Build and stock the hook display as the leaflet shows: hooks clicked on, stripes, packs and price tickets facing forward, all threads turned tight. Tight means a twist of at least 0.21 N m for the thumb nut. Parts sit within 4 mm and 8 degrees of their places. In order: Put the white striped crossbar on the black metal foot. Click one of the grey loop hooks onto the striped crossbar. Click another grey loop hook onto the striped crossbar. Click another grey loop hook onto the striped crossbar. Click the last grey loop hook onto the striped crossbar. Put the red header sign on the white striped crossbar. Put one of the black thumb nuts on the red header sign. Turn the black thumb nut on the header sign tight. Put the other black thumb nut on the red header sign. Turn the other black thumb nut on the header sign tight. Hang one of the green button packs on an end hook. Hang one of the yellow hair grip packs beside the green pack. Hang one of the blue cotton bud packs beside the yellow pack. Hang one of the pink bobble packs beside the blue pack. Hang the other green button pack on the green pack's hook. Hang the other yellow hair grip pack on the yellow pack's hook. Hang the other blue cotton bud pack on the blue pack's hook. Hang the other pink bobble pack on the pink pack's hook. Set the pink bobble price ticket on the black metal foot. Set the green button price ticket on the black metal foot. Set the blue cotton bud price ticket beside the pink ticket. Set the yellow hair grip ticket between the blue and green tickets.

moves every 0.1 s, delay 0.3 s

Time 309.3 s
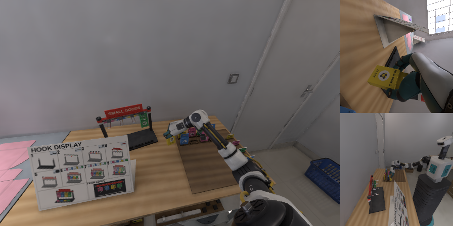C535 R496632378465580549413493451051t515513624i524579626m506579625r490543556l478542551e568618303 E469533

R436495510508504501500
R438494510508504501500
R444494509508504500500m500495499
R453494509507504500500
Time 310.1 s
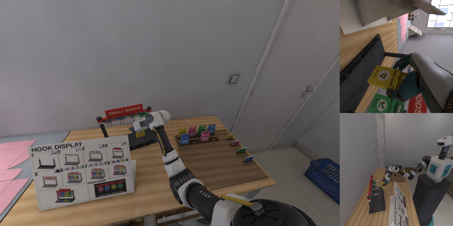C535 R449628388469567567409499458051t515513624i524579626m506579625r490543556l478542551e511624300 E469533

R498500501
R500499498501500500500
hold
R499498500
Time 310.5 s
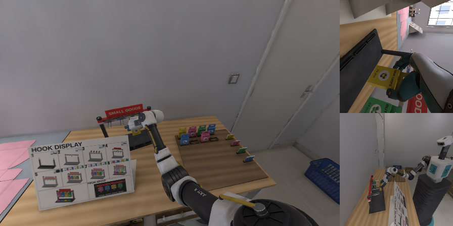C535 R444628391470566569408500460051t515513624i524579626m506579625r490543556l478542551e507622301 E469533

R498498506
R496498512
R494499516
R492500517
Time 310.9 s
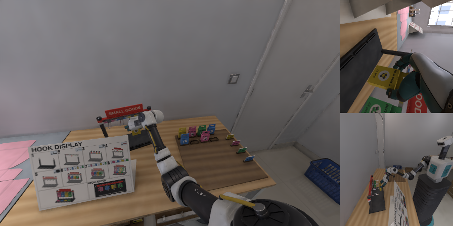C535 R444628392470566569409500459051t515513624i524579626m506579625r490543556l478542551e507621302 E469533

R491500516
R493500512
R496500506
hold
